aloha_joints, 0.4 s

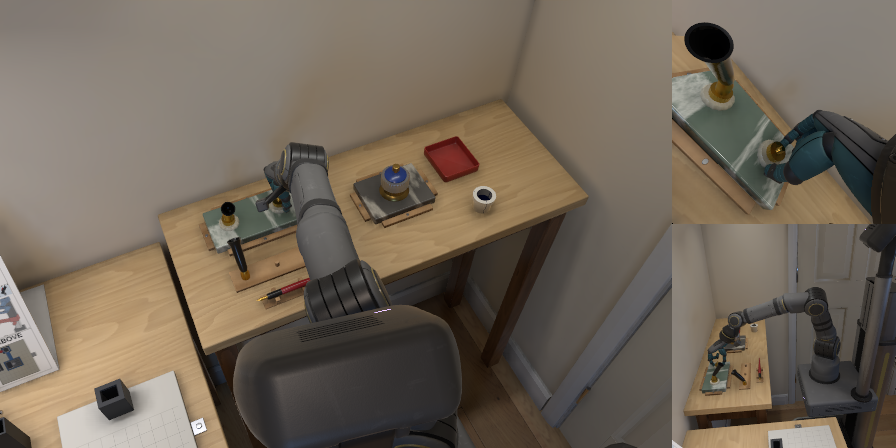R joints -58 21 -65 103 37 35 -28, 538 29 37, -2 -1 -100, 100 6 -2, 16, tips 12 19 105, 12 59 105, 5 36 59. Torso joints 348. Base. Camera -182 220 941, 55 -23 -80, -41 -91 -2
[-1.006, 0.361, -1.141, 1.805, 0.644, 0.619, -0.494, 0.20, 0.012, 0.019, 0.105, 0.012, 0.059, 0.105, 0.005, 0.036, 0.059, 0.348, 0.000, 0.000, 0.000]

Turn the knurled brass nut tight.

[-0.352, 0.531, -0.698, 1.437, 1.013, 1.296, -1.674, 0.20, 0.012, 0.019, 0.105, 0.013, 0.060, 0.105, 0.005, 0.037, 0.061, 0.349, 0.000, 0.000, 0.000]
